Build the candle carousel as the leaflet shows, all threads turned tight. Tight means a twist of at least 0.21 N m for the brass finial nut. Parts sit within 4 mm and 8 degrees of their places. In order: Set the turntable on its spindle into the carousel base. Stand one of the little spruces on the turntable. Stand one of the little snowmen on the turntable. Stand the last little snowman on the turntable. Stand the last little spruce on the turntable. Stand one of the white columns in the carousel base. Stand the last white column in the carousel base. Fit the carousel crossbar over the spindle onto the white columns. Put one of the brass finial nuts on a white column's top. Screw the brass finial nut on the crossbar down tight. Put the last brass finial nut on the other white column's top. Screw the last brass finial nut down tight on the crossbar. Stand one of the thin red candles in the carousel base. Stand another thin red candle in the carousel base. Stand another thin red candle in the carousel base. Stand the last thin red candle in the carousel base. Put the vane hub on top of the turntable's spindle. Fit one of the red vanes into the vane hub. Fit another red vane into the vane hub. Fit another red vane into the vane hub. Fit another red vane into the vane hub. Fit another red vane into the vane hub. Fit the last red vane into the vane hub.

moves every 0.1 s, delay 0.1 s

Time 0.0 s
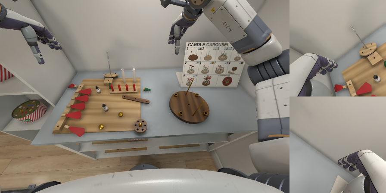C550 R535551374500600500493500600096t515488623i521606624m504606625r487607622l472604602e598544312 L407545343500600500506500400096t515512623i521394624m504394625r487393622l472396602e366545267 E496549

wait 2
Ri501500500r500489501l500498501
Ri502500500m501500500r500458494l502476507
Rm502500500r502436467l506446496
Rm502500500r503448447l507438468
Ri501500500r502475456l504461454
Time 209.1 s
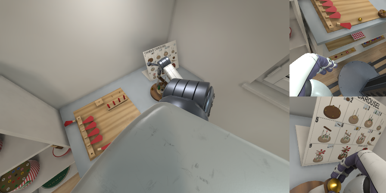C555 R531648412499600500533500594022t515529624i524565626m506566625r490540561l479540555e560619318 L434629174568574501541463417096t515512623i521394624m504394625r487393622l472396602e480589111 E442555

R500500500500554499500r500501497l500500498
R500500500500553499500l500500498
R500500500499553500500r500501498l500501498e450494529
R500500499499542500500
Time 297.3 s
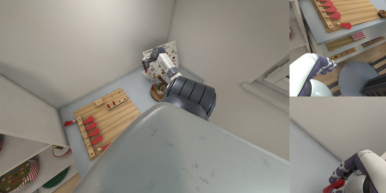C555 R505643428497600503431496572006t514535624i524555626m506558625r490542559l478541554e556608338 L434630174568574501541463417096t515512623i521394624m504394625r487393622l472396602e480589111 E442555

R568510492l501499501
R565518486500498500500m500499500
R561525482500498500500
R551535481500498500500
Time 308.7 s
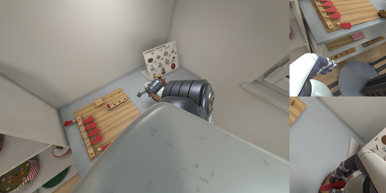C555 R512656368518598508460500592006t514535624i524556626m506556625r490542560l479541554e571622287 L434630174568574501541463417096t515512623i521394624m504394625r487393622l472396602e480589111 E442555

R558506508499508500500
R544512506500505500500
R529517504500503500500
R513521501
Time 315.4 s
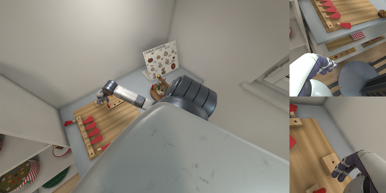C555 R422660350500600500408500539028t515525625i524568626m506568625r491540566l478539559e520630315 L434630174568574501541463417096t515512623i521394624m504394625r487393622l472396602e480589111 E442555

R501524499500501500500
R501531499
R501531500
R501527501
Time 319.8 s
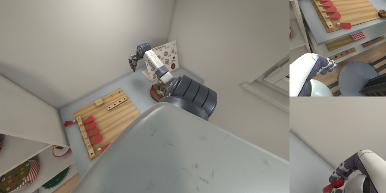C555 R479632419498600501430498572006t515536625i524556626m507558625r490541560l479541554e543610341 L434630174568574501541463417096t515512623i521394624m504394625r487393622l472396602e480589111 E442555

R565486506501510501500e531499487
R565489499501510500500t502507498i499495498r499500499e529503481
R565493492500510500500m499497499e528506477
R565498487500510500500
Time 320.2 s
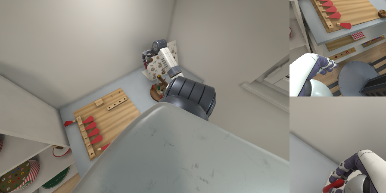C555 R505627421497600502441496581006t515536625i524556626m507558625r490541560l478541554e556609336 L434630174568574501541463417096t515512623i521394624m504394625r487393622l472396602e480589111 E442555

R565503481500509500500r500501499
R563507476500509500500
R560512471500509500500
R556517468500508499500
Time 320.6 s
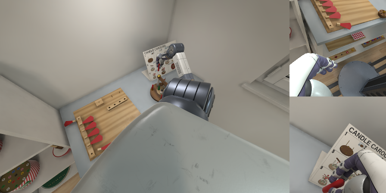C555 R532628413496600503453495588006t515536625i524556626m506557625r490542559l478541554e567613322 L434630174568574501541463417096t515512623i521394624m504394625r487393622l472396602e480589111 E442555

R553523466499508499500
R549529466499507500500
R544537467500507500500t501506498
R538545469500506500500m500498500
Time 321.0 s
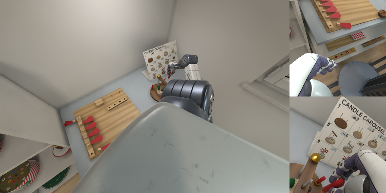C555 R556640398496600504464495593006t515536625i524556626m506557625r490542559l478541554e573620298 L434630174568574501541463417096t515512623i521394624m504394625r487393622l472396602e480589111 E442555

R529550475500505500500r500500501
R520554481500504500500
R511548489500503500500t501506499l501499501e486510482
R505536495500502500500e487508492
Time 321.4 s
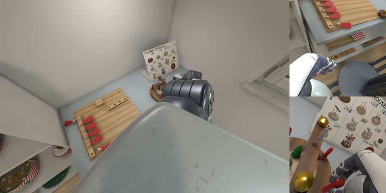C555 R565658390496600504469495595006t515535625i524556626m506557626r490542560l478541554e571623287 L434630174568574501541463417096t515512623i521394624m504394625r487393622l472396602e480589112 E442555

R501521499
R500510499
hold
R500499500
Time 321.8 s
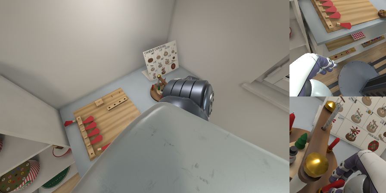C555 R565667389496600504471495595006t515535625i524556626m506557626r490542560l479540555e567625284 L434630174568574501541463417096t515512623i521394624m504394625r487393622l472396602e480589111 E442555

hold
hold
hold
R501502500500500497500
R501504501500500495500
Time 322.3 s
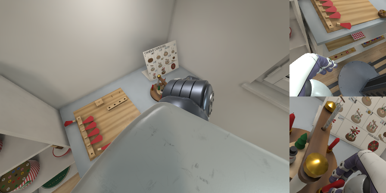C555 R565666389496600504471495595006t515535625i524556626m506557626r490542560l479540555e567625284 L434630174568574501541463417096t515512623i521394624m504394625r487393622l472396602e480589111 E442555

R500504501500500496500
R499504500
R500504500
R500505500
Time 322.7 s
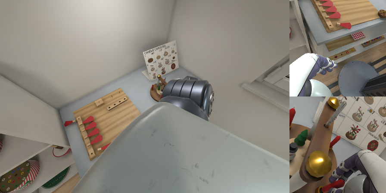C555 R566668389501600504470497595006t515535625i524556626m506557626r490542560l479540555e567625284 L434630174568574501541463417096t515512623i521394624m504394625r487393622l472396602e480589111 E442555

R500505500
R500506500
R500504500
R500502500
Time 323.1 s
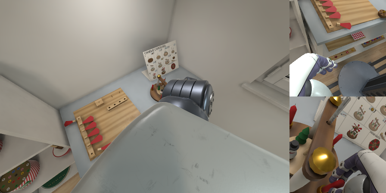C555 R566670389501600504470497595006t515535625i524556626m506557626r490542560l479540555e566625284 L434630174568574501541463417096t515512623i521394624m504394625r487393622l472396602e480589111 E442555

hold
hold
R500505499
R500510499501501500500
hold
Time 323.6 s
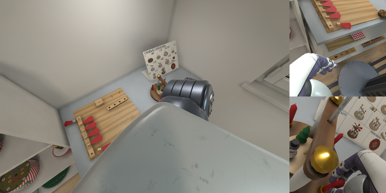C555 R566672389501600504470496595006t515535625i524556626m506557626r490542560l479540555e566626284 L434630174568574501541463417096t515512623i521394624m504394625r487393622l472396602e480589111 E442555

R500503500
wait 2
Rt500503499i499498499m500499499
Rt500499500i500499500m500499500
Rt500498500i500502500m500502500
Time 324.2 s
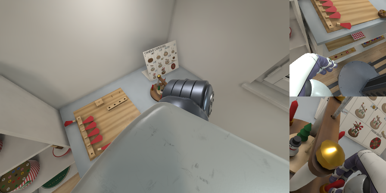C555 R566673389501600505471496596006t515535625i524556626m506557626r490542560l479540555e565626283 L434630174568574501541463417096t515512623i521394624m504394625r487393622l472396602e480589111 E442555

Rt500496500i500504500m500505500
Rt500491500i501512500m500511500r500499501l500500501
Ri500511500r500500502l500500502
Rt501495500i499507500m500506500r500500503l500499503
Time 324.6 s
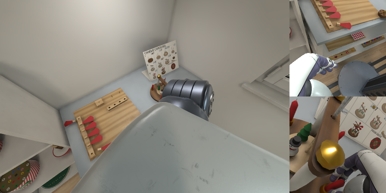C555 R566673389501600505471496596015t514531625i524561626m506562626r490542560l479540555e565626283 L434630174568574501541463417096t515512623i521394624m504394625r487393622l472396602e480589111 E442555

Rt501499499r500500503
Rl500499502
Rr500500502l500500502
R500495500r500500502
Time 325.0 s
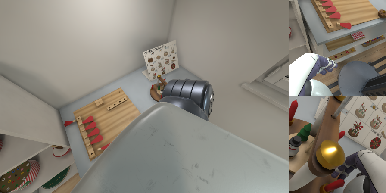C555 R566673389501600505471496596026t515526624i524568626m506568626r490541564l478539558e565626283 L434630174568574501541463417096t515512623i521394624m504394625r487393622l472396602e480589111 E442555

R500487500
R500478500r500499501
R500472500
R500469500
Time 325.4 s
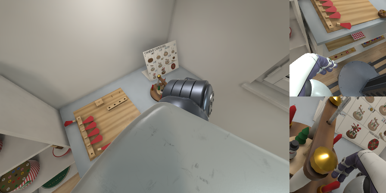C555 R566668389501600505471496596027t515526624i524568626m506568626r490541566l478539560e566625283 L434630174568574501541463417096t515512623i521394624m504394625r487393622l472396602e480589111 E442555

R500468500
R500471500
R500476501
R500485500
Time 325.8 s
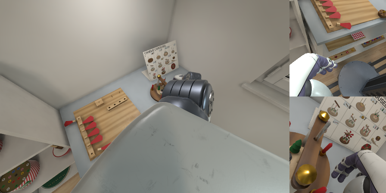C555 R566656389501600505471495596027t515526624i524568626m506568626r490540566l478539560e570623284 L434630174568574501541463417096t515512623i521394624m504394625r487393622l472396602e480589111 E442555

hold
R500499500
hold
hold
R496491496
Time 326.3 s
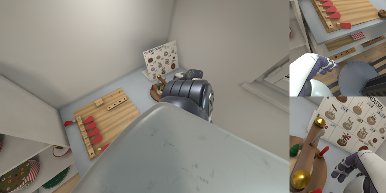C555 R566652389501600505471496596027t515526624i524568626m506568626r490540566l478539560e571622285 L434630174568574501541463417096t515512623i521394624m504394625r487393622l472396602e480589111 E442555

R491480491e499501496
R482470482
R473468474
R466474468
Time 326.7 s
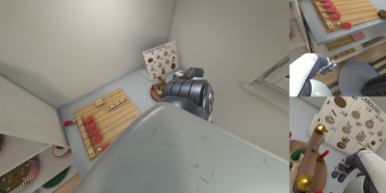C555 R562645385501600505471495596027t515526624i524568626m506568626r490540566l478539560e571622283 L434630174568574501541463417096t515512623i521394624m504394625r487393622l472396602e480589111 E442555

R464483466
R471492472
R480498481
R490501490
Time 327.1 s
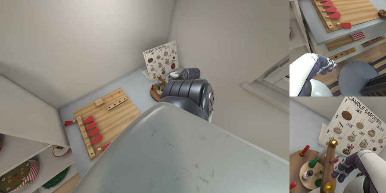C555 R549636373502600505471495596027t515526624i524568626m506568626r490540566l478539560e568624275 L434630174568574501541463417096t515512623i521394624m504394625r487393622l472396602e480589112 E442555

hold
R500500500
hold
hold
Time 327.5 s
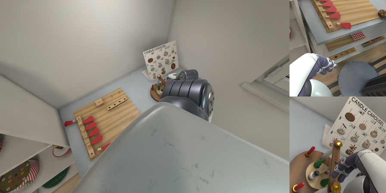C555 R546637370501600505471496596027t515526624i524568626m506568626r490540566l478539560e567624272 L434630174568574501541463417096t515512623i521394624m504394625r487393622l472396602e480589111 E442555

R499500500
R497501500499500500500
R492504500498501500500
R486507500497502501500e501500505
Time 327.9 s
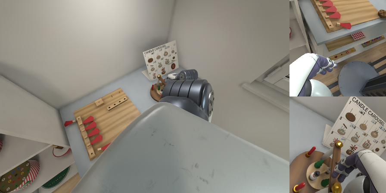C555 R545637370501600504471496596027t515526624i524568626m506568626r490540566l478539560e567624273 L434630174568574501541463417096t515512623i521394624m504394625r487393622l472396602e480589111 E442555

R480510499495502501500e504498507
R475512497494503501500e505498509
R471514495493504500500e504498510
R467516493493506500500e505498512
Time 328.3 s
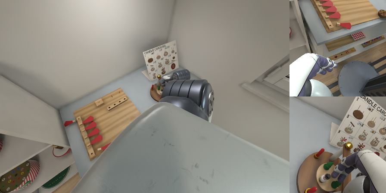C555 R535642369500600495476504597027t515526624i524568626m506568626r490540566l478539560e568624277 L434630174568574501541463417096t515512623i521394624m504394625r487393622l472396602e480589111 E442555

R465518490493507499500e505497513
R464519486493507498500e506497514
R463520483494508498500e506496515
R465521480495509497500e506496515
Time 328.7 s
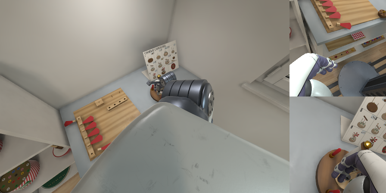C555 R520650363502599486486514598027t515526624i524568626m506568626r490540566l478539560e570623282 L434630174568574501541463417096t515512623i521394624m504394625r487393622l472396602e480589111 E442555

R467521476497509497500e507496516
R470520474499509497500e507495516
R473520472500510497500e507495516
R477519470502510498500e506494515
